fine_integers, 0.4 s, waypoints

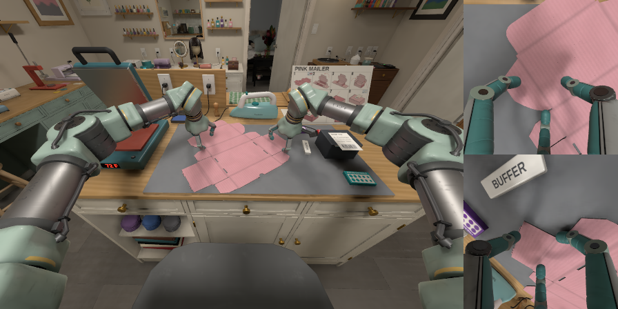R 668 -214 897, 33 0 -94, -48 86 -17, 69, tips 0 -45 146, 34 16 145, -39 23 146. L 684 144 904, 38 0 -92, 46 -87 20, 75, tips 0 45 147, 39 -22 147, -45 -15 147. Base. Head 1 41. Camera 111 0 1308, 75 1 -66, 2 -100 0
66827,-21381,89729,-7363,27180,-1300,6947,0,-4510,14639,3424,1635,14547,-3913,2254,14631,68402,14448,90387,28806,7694,5743,7540,0,4524,14664,3898,-2233,14663,-4455,-1476,14653,0,0,0,175,7142

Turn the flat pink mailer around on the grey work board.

59116,-18727,89044,-7476,27621,-1124,7946,0,-4553,14631,4316,3107,14778,-3940,2303,14636,68659,15734,90018,28827,7698,5943,8343,0,4604,14660,3937,-2301,14667,-5048,-2832,14759,-4,72,2,291,7129
